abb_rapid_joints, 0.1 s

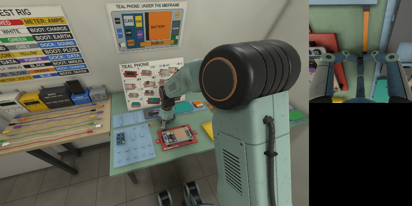R joints -4 20 109 -1 41 34, 438 29 801, -1 0 -100, 86 -51 -1, 18, tips 0 -17 133, 14 8 133, -16 9 133. Torso joints 145. Base. Head -14 46. Camera 62 190 1396, 68 -17 -72, -25 -97 0
MoveAbsJ [-3.5,19.5,108.7,-0.8,40.7,34.5], vmax, fine, tool0;
g_MoveTo 18.1;
Set_thumb [0.0,-16.7,132.7];
Set_index [14.0,8.0,133.2];
Set_middle [-15.8,9.2,133.2];
Set_torso [144.5];
Set_base [0.0,0.0,0.0];
Set_head [-14.2,45.7];

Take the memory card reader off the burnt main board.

g_MoveTo 18.8;
Set_thumb [0.0,-16.9,132.7];
Set_index [14.4,8.1,133.2];
Set_middle [-15.3,8.4,133.1];
Set_head [-14.3,45.7];
